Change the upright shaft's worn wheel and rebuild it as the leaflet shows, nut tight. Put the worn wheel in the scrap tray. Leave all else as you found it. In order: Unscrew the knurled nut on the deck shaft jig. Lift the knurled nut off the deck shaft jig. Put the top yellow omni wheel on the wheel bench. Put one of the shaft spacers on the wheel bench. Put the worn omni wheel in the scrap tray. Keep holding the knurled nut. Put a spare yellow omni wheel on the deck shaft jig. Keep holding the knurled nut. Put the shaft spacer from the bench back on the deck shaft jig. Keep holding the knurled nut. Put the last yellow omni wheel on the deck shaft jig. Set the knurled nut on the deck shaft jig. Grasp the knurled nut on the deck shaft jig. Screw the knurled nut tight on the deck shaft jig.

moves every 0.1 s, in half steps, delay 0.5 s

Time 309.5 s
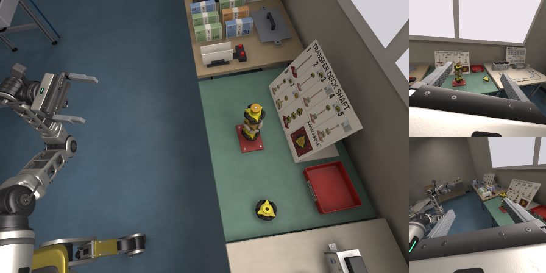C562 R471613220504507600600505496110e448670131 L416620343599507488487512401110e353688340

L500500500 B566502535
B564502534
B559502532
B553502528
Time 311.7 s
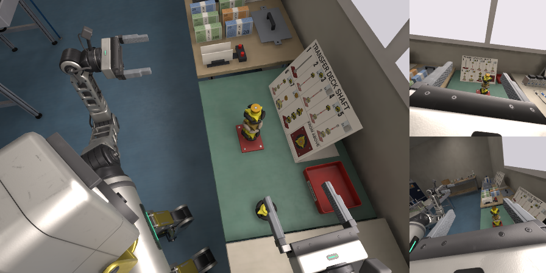C562 R537614278476507597597506524110e540670187 L451621382599507516515512402110e390688361

L531516513488512501500e526504506
L537520513486514501500e530506507
L543522512486516503500e533504507
L551524511484516505500e537502509
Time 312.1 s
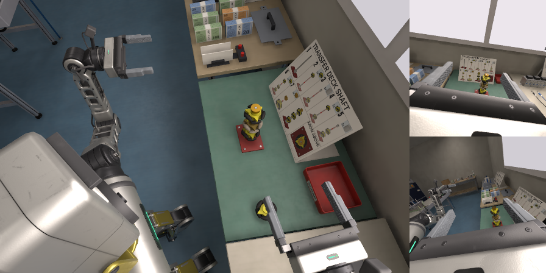C562 R537614278476507597597506524110e540670187 L453622383599507513512508401110e392688361

L558526507484518505500e543502510
L566528504483522507500e547500510
L574530499483524509500e551498509
L581532491483524510500e555496509
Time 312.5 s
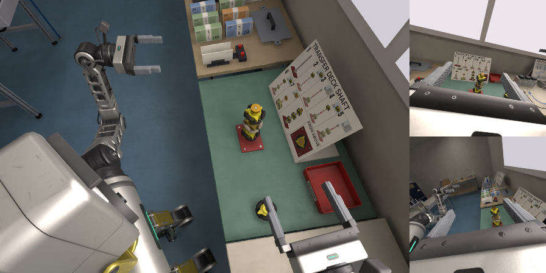C562 R537614279476507597597506524110e540670187 L459625386600508503503499400110e398689363

L586532482485526513500e557492509
L591532474487528515500e559486509
L594532464490528517500e564482508
L594532456492530519500e566480506
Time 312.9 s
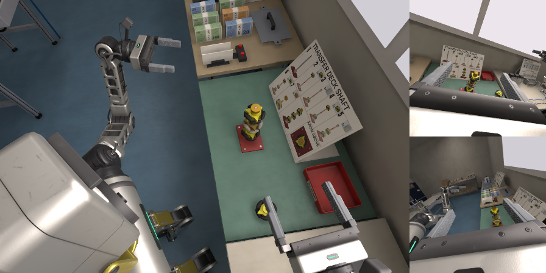C562 R537614279476507597597506523110e540670187 L472631387599512487489486402110e407689365

L593532448494530522500
L592530442498530522500
L588530438502528524500
L582532435506526527500e562458502
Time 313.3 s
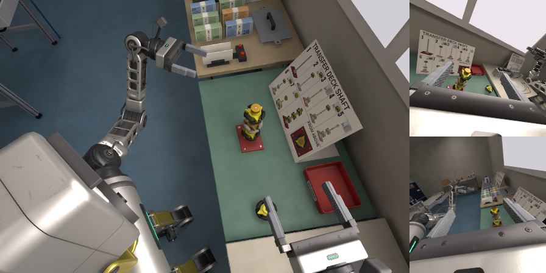C562 R537614279476507597597506523110e540670187 L490638384592518466472473408110e419687367

L574534434509526529500e560452499
L566534438513524529500e558448497
L558532441517520530500e555446495
L547532448521518530500e551442495
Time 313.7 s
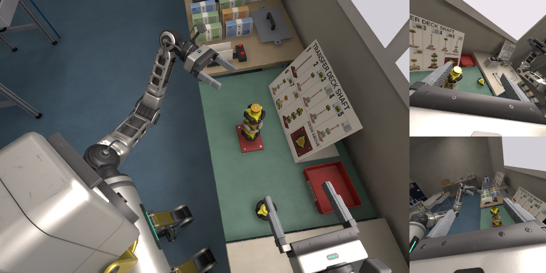C562 R537614279476507597597506523110e540670187 L511644373578530446456464418110e433681368

L540532457523516530500e547440490
L531530471525512530500e545438488
L524526482528508529500e537438487
L517522493530504527500e533438487
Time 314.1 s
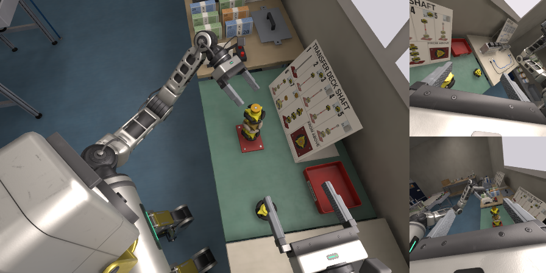C562 R537614279476507597597506523110e540670187 L527652359558548434449459425110e447671368

L514516503530500527500e528436484
Re500500500 L507510513530498525500e526440482
L502504522530496521500e520446484
L499498528530494519500e516444483
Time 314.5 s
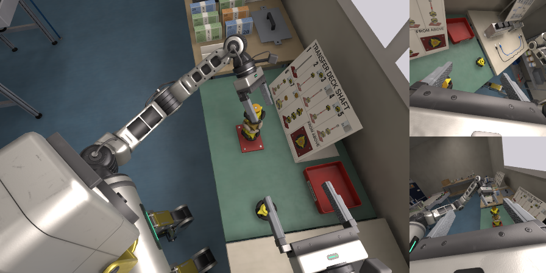C562 R537614279476507597597506523110e540670187 L536658350536570438449460424110e458659366

L497490534528492519500e514446479
L493484535527490516500e512452481
L491480537525490512500e509456485
L491478537523490510500e505460484
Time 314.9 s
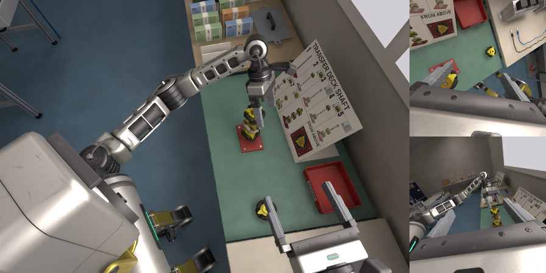C562 R537614278476507597597506524110e540670187 L539662350520587455455467417110e464645363

L489478535521490510500e503464484
L489478531519490508500e503468488
L489478527516492505500e505474490
L492480523514492505500e503478488
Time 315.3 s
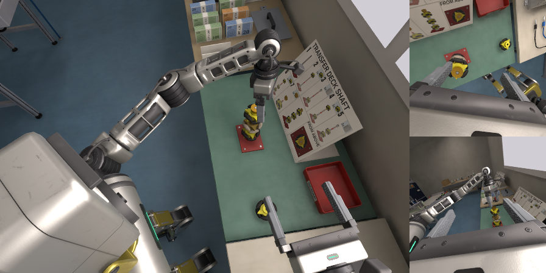C562 R537614278476507597597506524110e540670187 L538661357509597475464480409110e467634359

L492484517510494505500
L495488512506496503500
L497492506504498500500
hold
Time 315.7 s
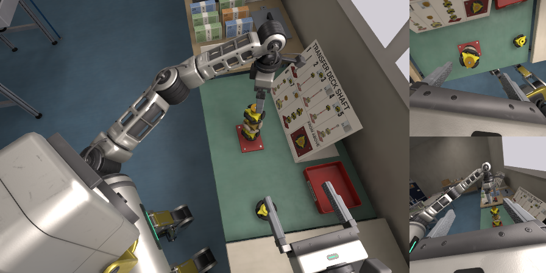C562 R537614278476507597597506524110e540670187 L536656364503600492472493404110e468626356

L500500502
hold
hold
R484504517496500500500 L500518500500506500484
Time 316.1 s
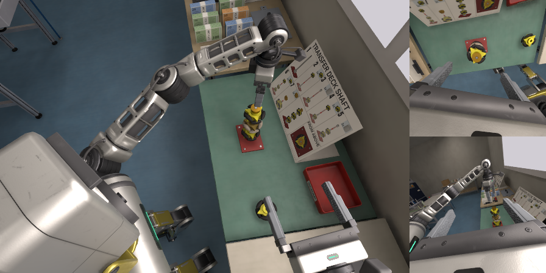C562 R537614278476507597597506524110e540670187 L534652368500600499476499403110e468623354

R467508535492502497500 L500540498500514500460
R449514556486502497500 L500566500500522500466
R435520570482502496500 L498582502500528500484
R433530578478504494500 L500582502500532502500
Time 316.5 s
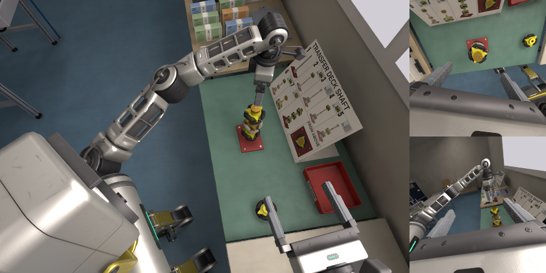C562 R537614279476507597597506524110e540670187 L534652369500600500477500403110e468623354

R436540581476504494500 L500574500500532500500
R451556578474504494500 L500562498500532500500
R469572575473504491500 L500554500500528500500
R496586566473504491500 L500540500500522500500
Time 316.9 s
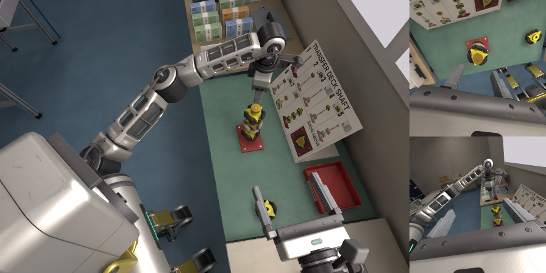C562 R531615285477513596597506522110e542667190 L534660368500600500468500405060e466627358

R521592554474506494494 L500526500500522500500
R542596542476506494500 L500512500500548500500
R557596533476504494474 L500504500500578500500
R568592524478502496500 L500500500500592500500
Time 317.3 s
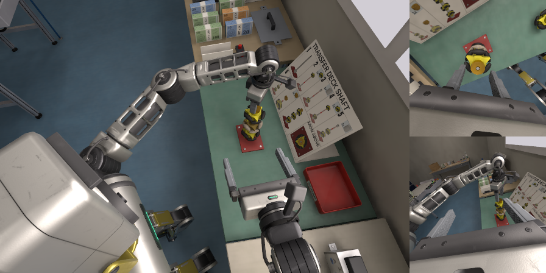C562 R518624302480530593598505519110e546658203 L534676369500600501446500416054e464635362

R575588517482502496477 L500498500500596500500
R575582511484504495500 L500498500500598500500
R572576509486504495491 L500500500500598500500
R554558505488502497500 L500500500500598502500
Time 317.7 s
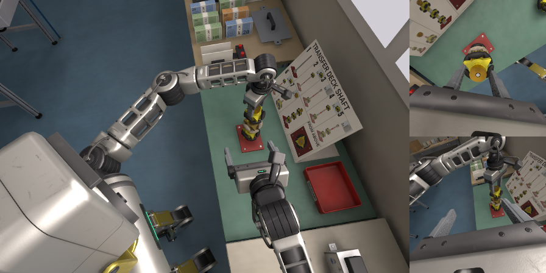C562 R521643315486548586599502515104e546659212 L534682369500600501428500431054e463638363

R536538503492502497500 L500500500500590502500
R518518502 L500500500500558500500
L500500500
hold
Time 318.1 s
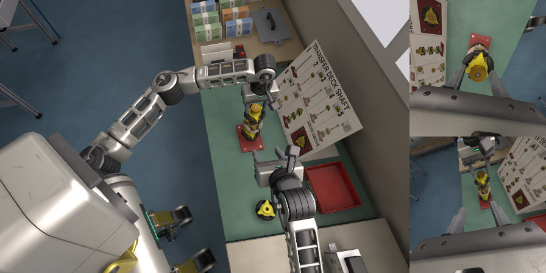C562 R536662319489560579599501513055e545664212 L534682369500600501400501494054e463639363

hold
hold
L500500498500500500489
L498500498500500500471
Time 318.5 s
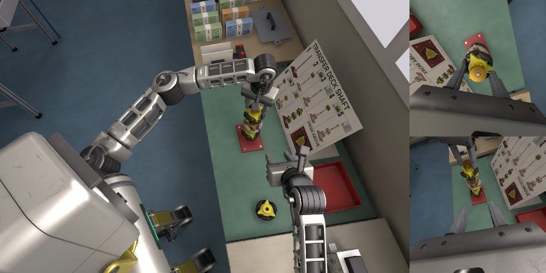C562 R544671320491565575599500512046e545665213 L534682369500600501415500552054e463639363

hold
hold
hold
L500500498498492500500
L500500498498456500500
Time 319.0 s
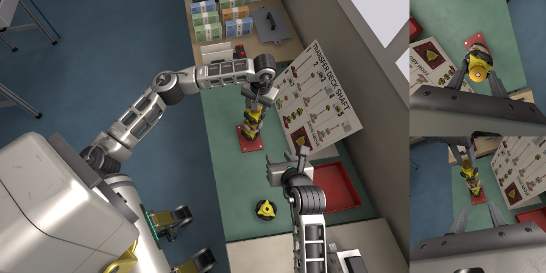C562 R544671320491565575599500511046e545665213 L534682369501600501415500553043e463639363

L500500498500414500500
L500500498500392500500
L500500500500388500500
L500500500500390500500
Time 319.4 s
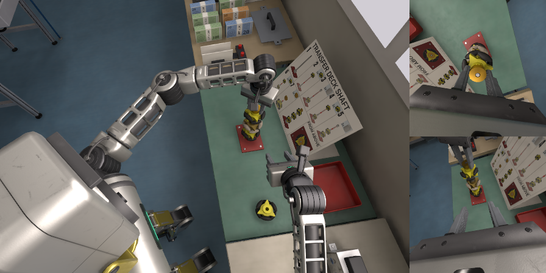C562 R545671320491565575599500511046e545665213 L534682369501600501415500553035e463639364

L500500500500390500500
L498500500500388500500
L498500500500388500490
L498500500500390500500
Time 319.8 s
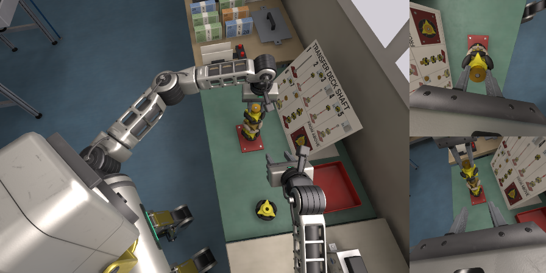C562 R545671320492565575599500511046e545665213 L534682368500600500400500494033e463639363

L498500500500392500500
L498500500500390500500
L496500498502390500500
L496500498502390500500
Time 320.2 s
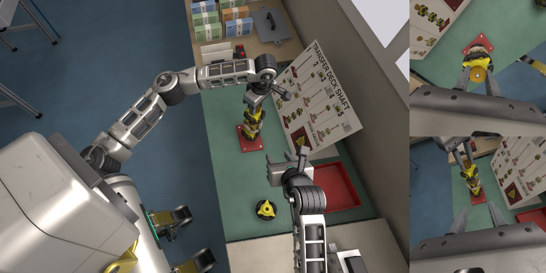C562 R545671320491565575599500511046e545665213 L534682368500600500436500423033e463639363

L496500498502390500500
L496500498502390500500
L498500496500390500500e496492502
L498500496500390500500
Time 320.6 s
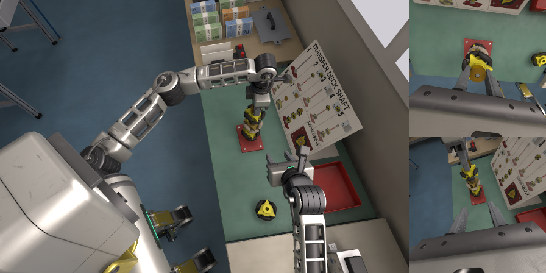C562 R545671320491565575599500511046e545665213 L534682369500600500512500401033e463639363

L498500496500392500500
L498500496500392500500
L498500496500390502500
L500500496500390502500
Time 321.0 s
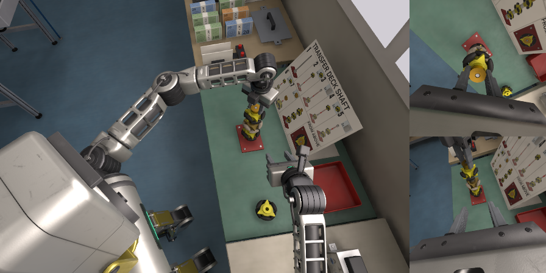C562 R545671320491565575599500511046e545665213 L534682369500600499580500441033e463639363

L500500496500392500500
L500500496500392500500
L500500496500398500510
L502500496500434500500
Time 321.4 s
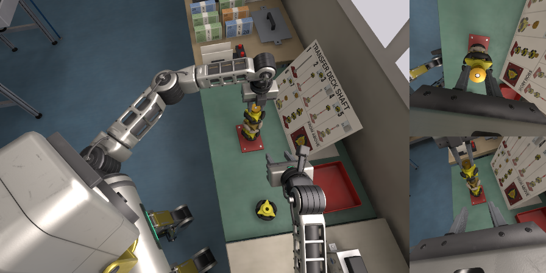C562 R544671320491565575599500511046e545665213 L534682369500600499598500517033e463638363

hold
L500500500
L498500500500508500500
L500500500500546500500
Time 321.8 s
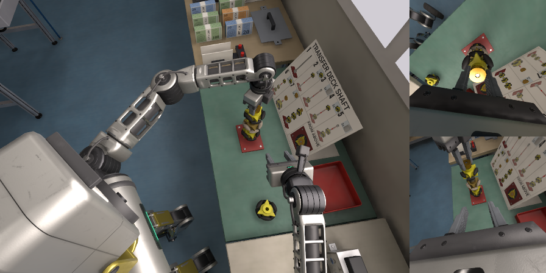C562 R544671320492565575599500511046e545665213 L534682369501600500556500583033e462638364

L500500500500588500500
L500500500500608500500
L500500500500612500500
L500500500500612502500
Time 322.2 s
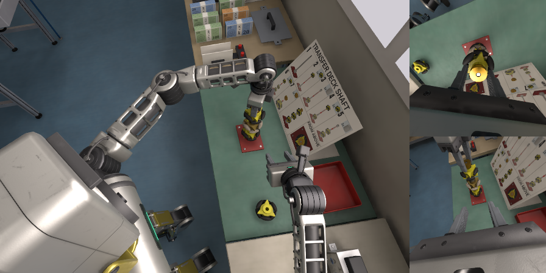C562 R545671320492565575599500511046e545665213 L534682368500600500539500592043e463638363

L500500500500612502500
L500500500500612500500
L500500502500612498500
L500500502500612500500
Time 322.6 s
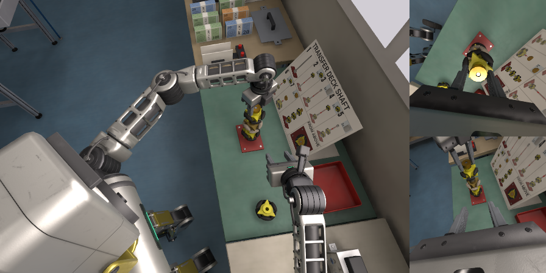C562 R544671320492565575599500511046e545665213 L534682368501600500586500551043e463638363

L500500500500612500500
L500500498500612500500
L500500500500612500500
L500500500500612500500
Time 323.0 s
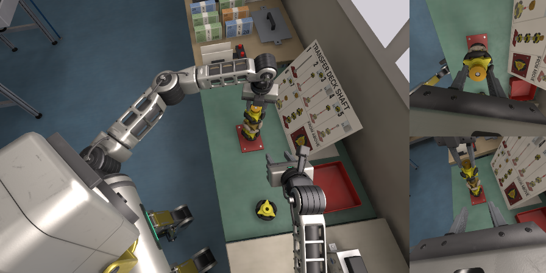C562 R545671320492565575599500511046e545665213 L534682368500600500596500471043e463638363

L500500500500612500500
L500500500500612500500
L500500502500612500500
L500500502500612500500
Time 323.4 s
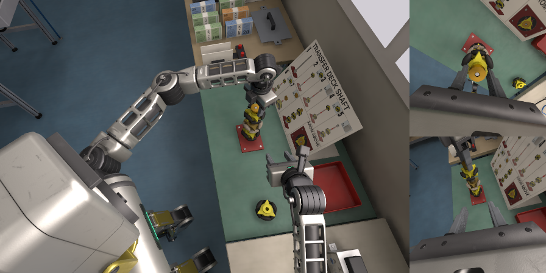C562 R544671320492565575599500511046e545665213 L534682368500600500543500410043e463638363

L500500500500612500500
L500500500500612500500
L500500500500612500500
L500500500500612502500
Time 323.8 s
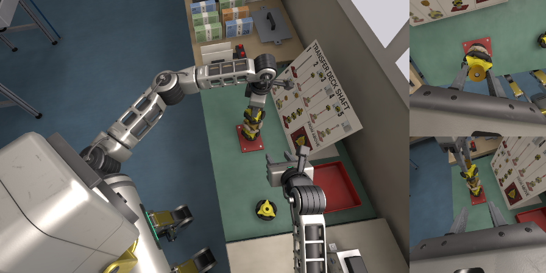C562 R544671320491565575599500511046e545665213 L534682368500600500463500407043e463638363

L500500500500612502500
L500500500500612500500
L500500500500612500500
L500500500500612500500
